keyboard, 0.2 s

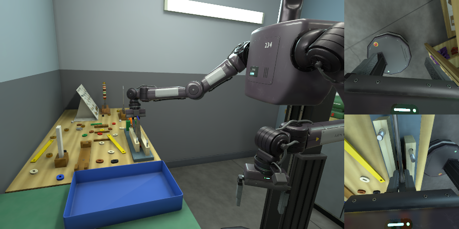R -188 384 1064, 12 96 -27, 94 -3 33, 12. L 283 402 497, 0 100 0, -98 0 22, 110. Base. Camera 1252, 1 26 97, 100 -5 0

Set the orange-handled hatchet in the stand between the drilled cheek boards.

R> f5 x12
